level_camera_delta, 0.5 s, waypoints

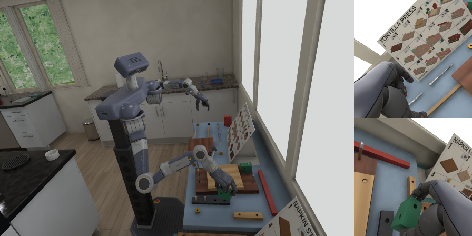R 140 780 730, 0 100 1, 84 1 -54, 57, tips 15 11 124, 24 82 125, 6 82 125, -10 42 56, -22 41 51. L 124 643 1437, 0 100 0, -95 0 32, 43, tips 15 -7 125, 15 -87 125, 6 -43 74, -10 -40 66, -22 -39 59. Base. Camera 887, -6 43 90, 99 13 0

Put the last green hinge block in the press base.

R658455608501445500485t501522497i499489499m499489498r500500500l501499501 L500500500500500500499t501500500i500500500m500500500r500500500l500500500 B500500500
